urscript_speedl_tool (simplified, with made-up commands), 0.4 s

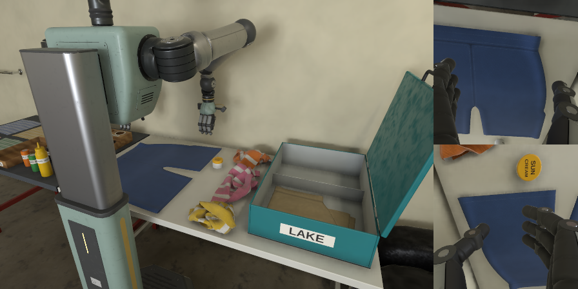R -44 475 1263, 0 100 0, -40 0 -91, 44, tips 0 -32 145, 23 30 146, 0 30 146, -23 30 146. L -454 466 1361, 0 100 1, 38 -1 92, 126, tips 0 76 145, 23 -74 147, 0 -74 147, -23 -74 147. Base. Camera 648, 0 41 91, 100 1 0

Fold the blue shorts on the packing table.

right: speedl(in_tool([-0.006, -0.018, 0.020, 0.00, 0.00, -0.01]), a=5)
right: rq_move(169)
right: set_thumb([0.000, 0.006, -0.001])
right: set_index([0.000, -0.003, 0.000])
right: set_middle([0.000, -0.003, 0.000])
right: set_ring([0.000, -0.003, 0.000])
left: speedl(in_tool([0.001, 0.012, 0.022, 0.00, 0.00, 0.00]), a=5)
left: rq_move(0)
left: set_thumb([0.000, -0.009, 0.000])
left: set_index([0.000, 0.009, 0.000])
left: set_middle([0.000, 0.009, 0.000])
left: set_ring([0.000, 0.009, 0.000])
set_base([0.000, 0.000, 0.000])
